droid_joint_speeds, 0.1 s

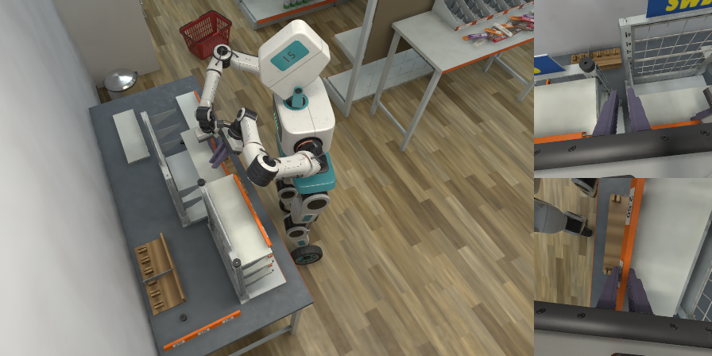R joints 102 26 -108 99 -77 78 -36, 428 -96 227, -8 -2 -100, 96 28 -8, 16. L joints 132 29 -104 128 -92 88 112, 430 125 420, 60 17 -78, 27 -96 -1, 18. Torso joints 400. Base. Camera 349 1055 1709, -8 -54 -84, -99 16 -1

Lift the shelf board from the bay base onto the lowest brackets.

[-0.04, -0.12, 0.03, -0.32, 0.04, 0.05, -0.19, 1.00, 0.00, 0.00, 0.00, 0.00, 0.00, 0.00, 0.00, 0.86, 0.000, 0.000, 0.000, 0.00]
